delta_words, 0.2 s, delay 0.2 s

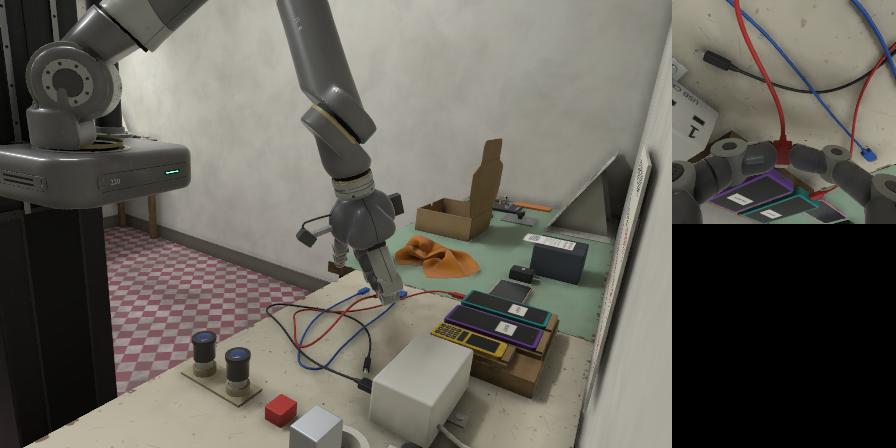R 93 298 656, 31 94 12, -28 -3 96, 9, tips 0 -18 159, 30 126 156, 0 14 161, -30 126 155. Camera 1146, 2 28 96, 100 -7 0

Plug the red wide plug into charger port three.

R left 17 near 29 tipnear 2 cw 17 close 9t500518489i500499501m500473482r500500499
